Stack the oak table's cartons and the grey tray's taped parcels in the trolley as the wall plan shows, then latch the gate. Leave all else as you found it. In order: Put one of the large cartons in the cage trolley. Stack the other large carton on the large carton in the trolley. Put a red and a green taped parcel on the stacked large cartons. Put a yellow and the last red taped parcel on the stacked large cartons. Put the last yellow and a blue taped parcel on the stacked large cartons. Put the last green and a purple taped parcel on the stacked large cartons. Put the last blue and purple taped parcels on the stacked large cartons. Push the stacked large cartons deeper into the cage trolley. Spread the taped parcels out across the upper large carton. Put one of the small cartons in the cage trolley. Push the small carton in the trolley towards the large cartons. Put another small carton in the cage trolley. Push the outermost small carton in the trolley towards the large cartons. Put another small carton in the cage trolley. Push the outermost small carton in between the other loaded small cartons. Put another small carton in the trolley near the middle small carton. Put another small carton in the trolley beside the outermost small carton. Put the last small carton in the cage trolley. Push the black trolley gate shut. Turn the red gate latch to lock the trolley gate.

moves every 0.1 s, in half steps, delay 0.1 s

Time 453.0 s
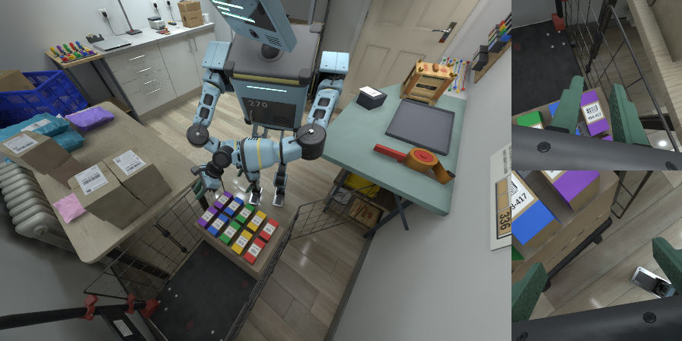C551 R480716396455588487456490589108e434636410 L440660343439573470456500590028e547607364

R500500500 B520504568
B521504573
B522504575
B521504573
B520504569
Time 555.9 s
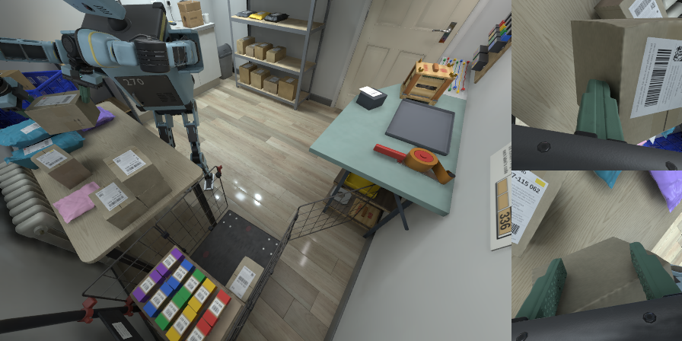C551 R269605419482591537475460588066e226556455 L315602431457588479411456496000e413558423

B504504505
B505505506
B506506508
B506507509
B506507509
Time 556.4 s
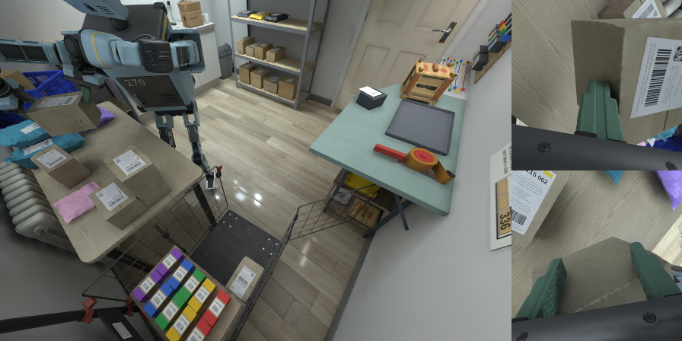C551 R273605415481591536473460588066e229556450 L320602429458588478411456494000e417558422

B506507509
B507507509
B507507509
B507507509
B506507509
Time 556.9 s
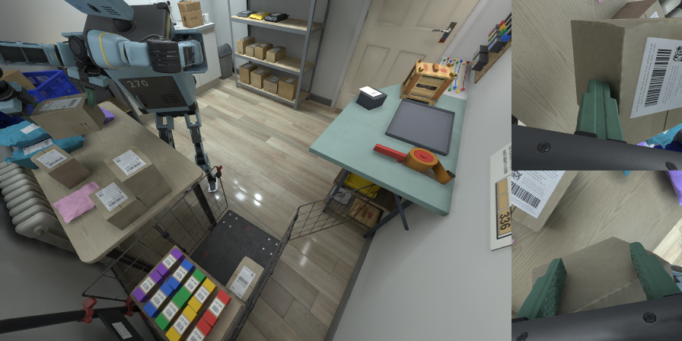C551 R281605409480591536470460587066e236556443 L327602424459588476411456491000e425557421

B505506508
B504505506
B503504505
B503503504
hold
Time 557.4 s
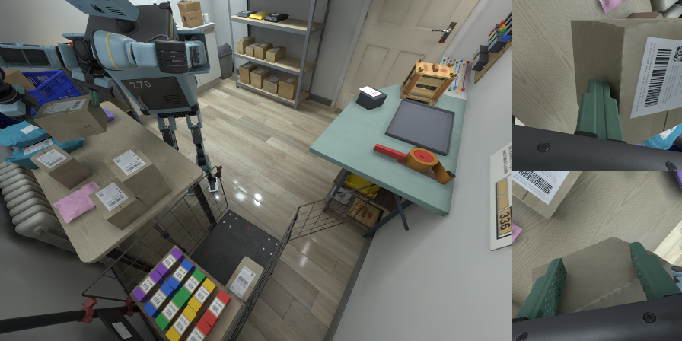C551 R287605405479591535468460586066e241556437 L333602421459588475411455488000e431558421

hold
B501501501
B502502503
B503503504
B504504505
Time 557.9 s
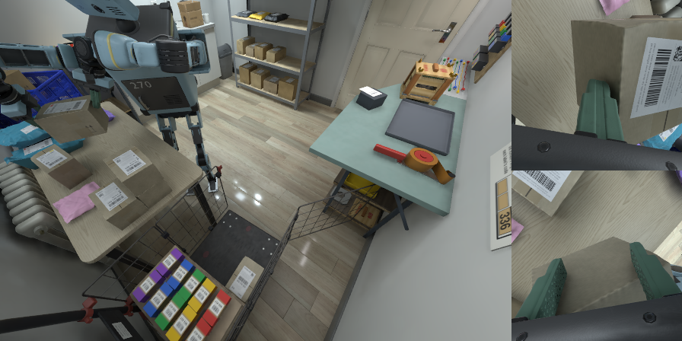C551 R288605404479591535467460585066e242556435 L334602420459588475411456488000e432558420

B505505507
B505506508
B506507508
B506508509
B507508510
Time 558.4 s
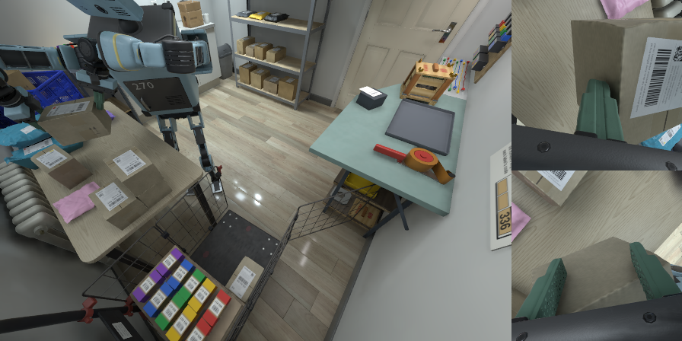C551 R295605399478591534465460584066e249556428 L340602416460588474412456485000e439557420

B507507509
B507507509
B506507509
B505506508
B505506507
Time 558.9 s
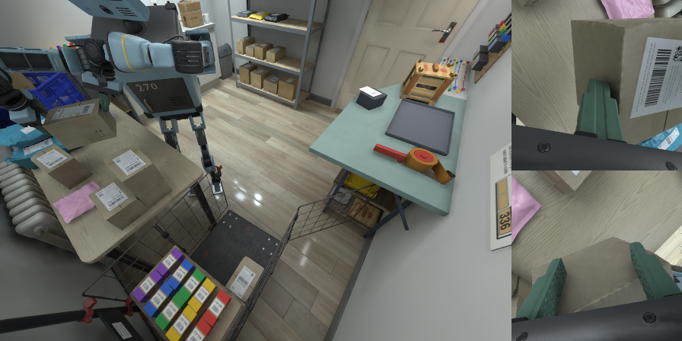C551 R303605393477591534462460583066e255556422 L347602413461588473412456482000e445558419

B505505506
B504504505
B502502504
B501501502
hold
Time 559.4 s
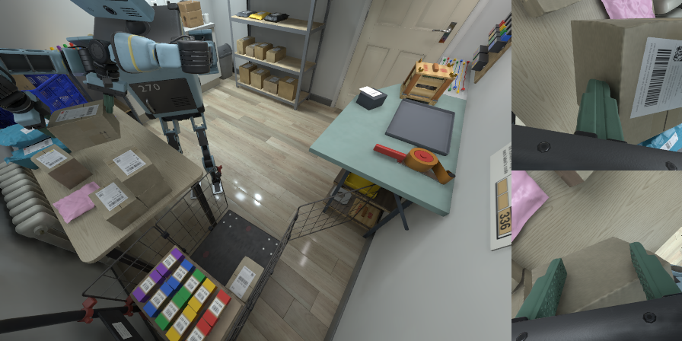C551 R308605390476591533460460582066e260556418 L352602410462588472413455480000e450558419

B501501501
B502502503
B503504505
B504505506
B505505506
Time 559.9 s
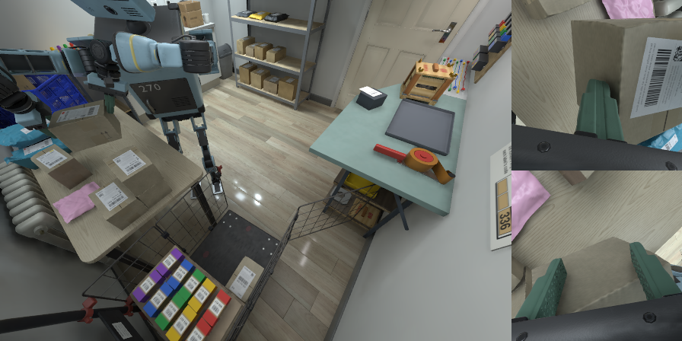C551 R310605389476591533459460582066e261556416 L354602410462588471413456479000e451558419

B506506507
B506507509
B506507510
B506507509
B507507509
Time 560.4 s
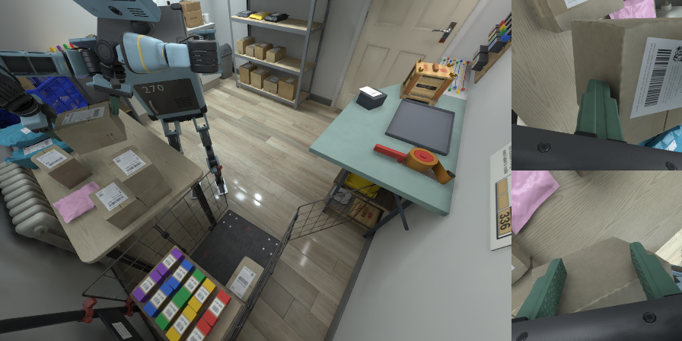C551 R318605385475591532457460581066e268556411 L361602407463588470414456477000e458558419

B507507509
B506507509
B506507508
B505506507
B504505506
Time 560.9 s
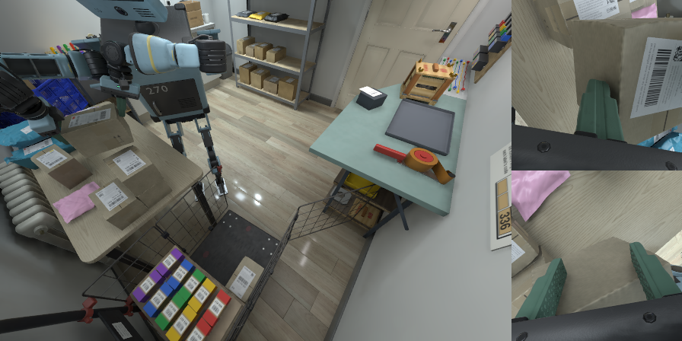C551 R326605380474591531454460579066e276556404 L369602403464588469414456474000e465558420

B503503505
B503502504
hold
hold
B501501501
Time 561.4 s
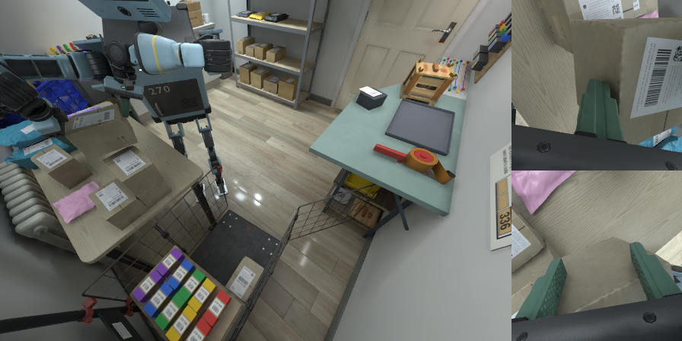C551 R330605378473591531453460578066e279556401 L372602402464588468415455472000e469558420

B502503503
B503504504
B504505506
B505505507
B505506508
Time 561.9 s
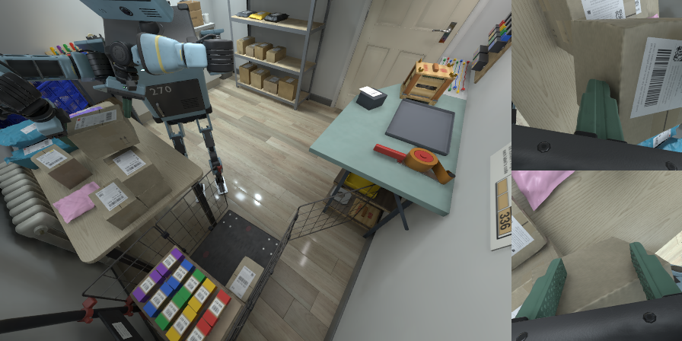C551 R334605377473591530452460578066e282556399 L375602401465588468415456471000e471558420

B506507508
B507507509
B507507510
B507507510
B506507509
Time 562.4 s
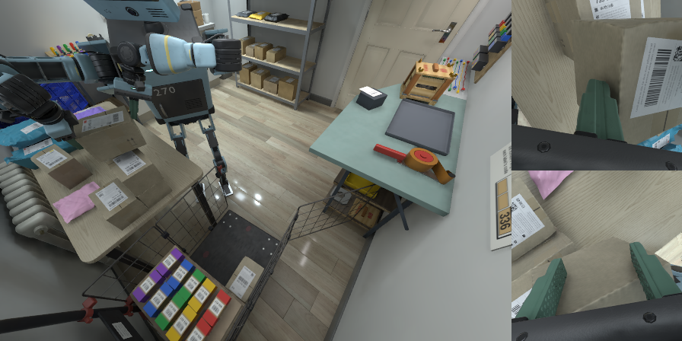C551 R342605373472591529449460576066e290556394 L383602399466588467416455468000e478557421

B506507508
B506507508
B505506507
B504504506
B503503505
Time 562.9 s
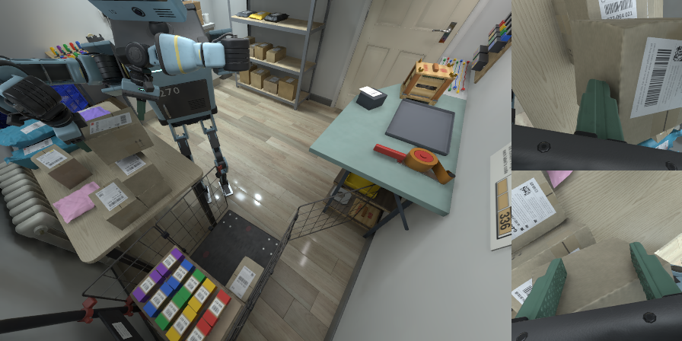C551 R351605369471591529447460574066e298556389 L391602396467588466417455466000e485558422

B502502503
B501502502
hold
B501501501
B502502503
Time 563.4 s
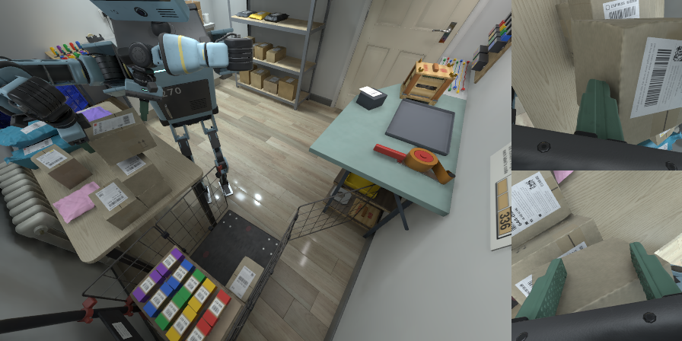C551 R353605368470591528446460574066e300556387 L393602396467588465418455465000e487558422

B504503505
B505505506
B505506507
B505506508
B506507508
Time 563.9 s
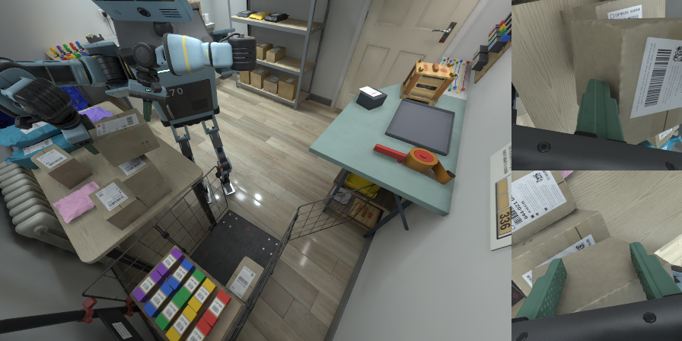C551 R358605366470591528445460573066e305556384 L397602395468588465418456463000e491558423

B507507509
B507507510
B507507510
B506508509
B506507508
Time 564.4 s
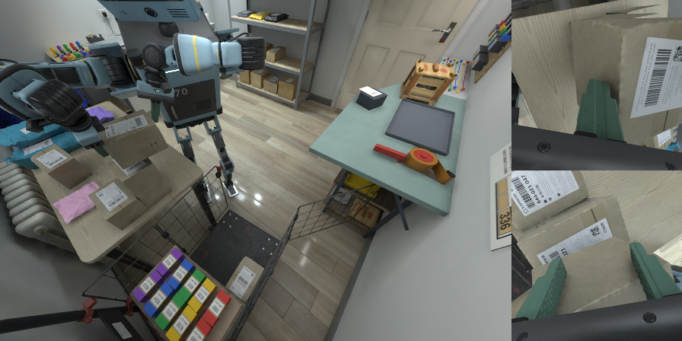C551 R367605363469591527442460571066e314556379 L406602393469588464420456460000e498558424

B506506508
B505505507
B504504506
B503503504
B502503503
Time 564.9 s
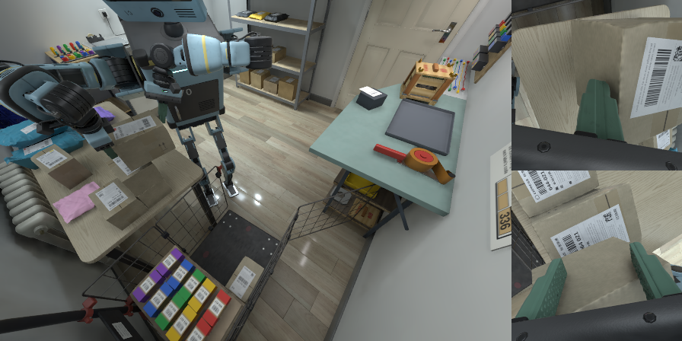C551 R375605360468591526440460569066e321556375 L412602391470588463421455458000e504558425

hold
hold
B501501501
B503502503
B504504505
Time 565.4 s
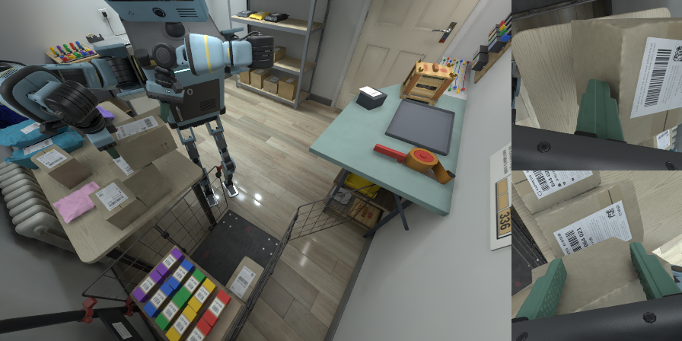C551 R377605360468591525440460569066e323556374 L414602391471588463421456458000e506558426

B504505507
B505506508
B506506508
B506507508
B506507509
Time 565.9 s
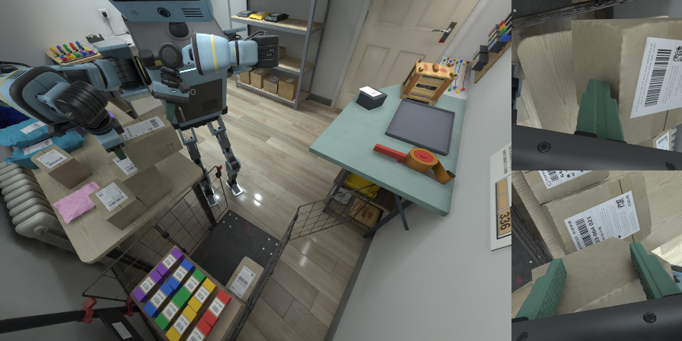C551 R384605358468591525438460567066e329556371 L420602390472588462422456456000e511557427

B507507510
B507507510
B507507509
B506507508
B505506507
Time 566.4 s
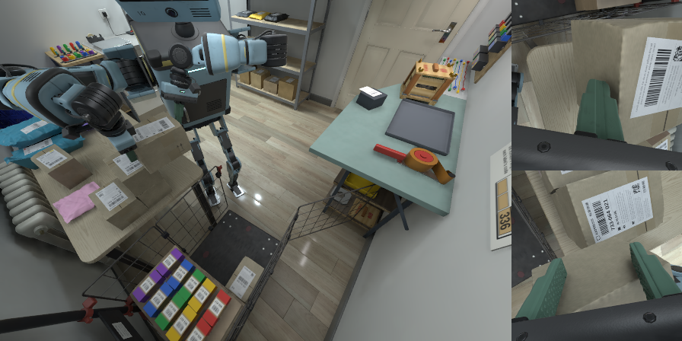C551 R393605356467591523435460565066e338556366 L429602389473588461424456453000e518558429

B504505507
B504505506
B503504504
B502502502
hold
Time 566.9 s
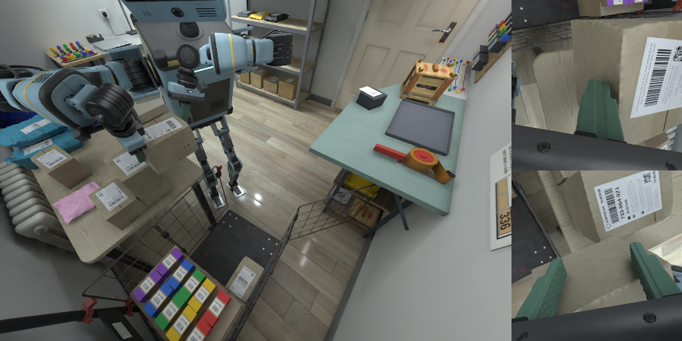C551 R400605355466591523434460563066e345556364 L434602389474588460425455451000e523558431

B501501501
B502502503
B503504505
B505505507
B507507509
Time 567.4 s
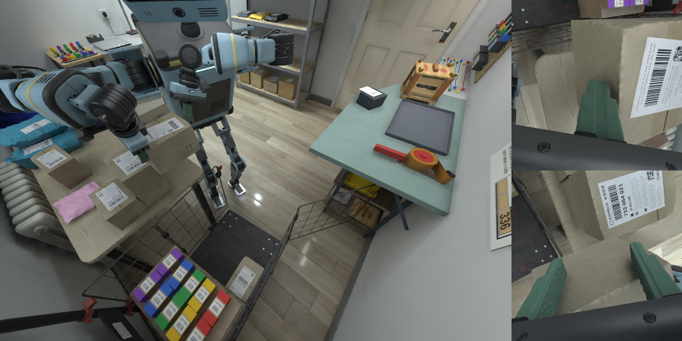C551 R402605354466591522433460563066e347556363 L436602389474588460425456450000e525558432

B508508511
B508509512
B509510513
B510511514
B511512515
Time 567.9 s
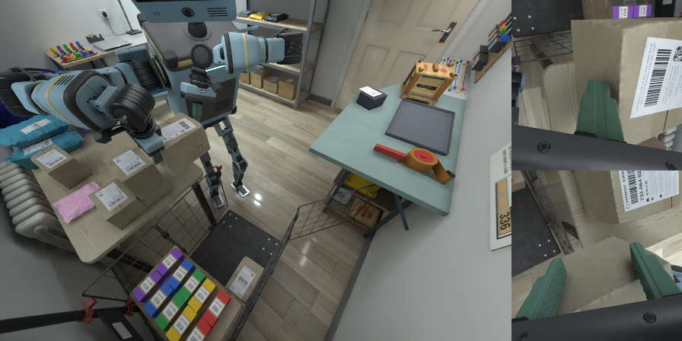C551 R414605352465591521431460560066e358556359 L446602388476588459428456447000e533558435

B511512515
B511512515
B511512515
B510512515
B510512515
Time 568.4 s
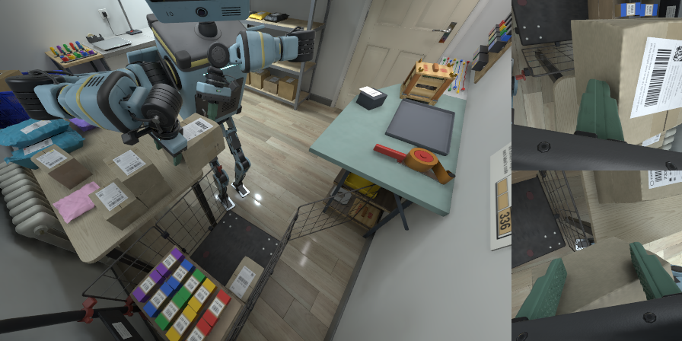C551 R430605350464591519427460556066e375556353 L461602388478588458431456443000e544558439

B509511514
B509509512
B508508510
B506507509
B505506507
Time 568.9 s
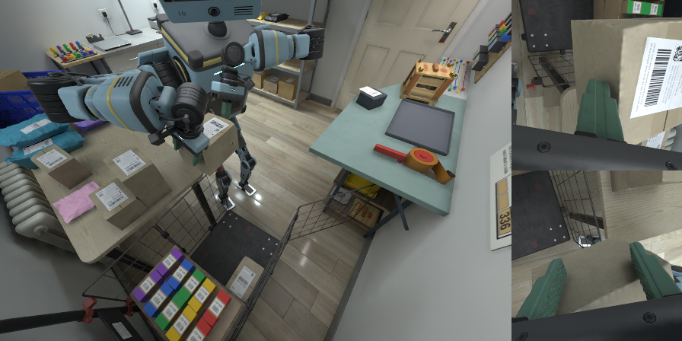C551 R445605349463591517425460552066e388556350 L473602389480588457434455440000e553557444

B504504505
B502502503
hold
hold
hold
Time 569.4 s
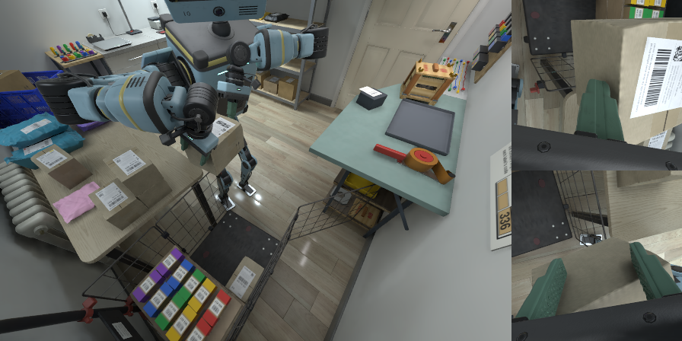C551 R449605349463591516424460551066e393556349 L477602389481588456435455439000e557558446

hold
hold
hold
hold
R502510508 L495508494
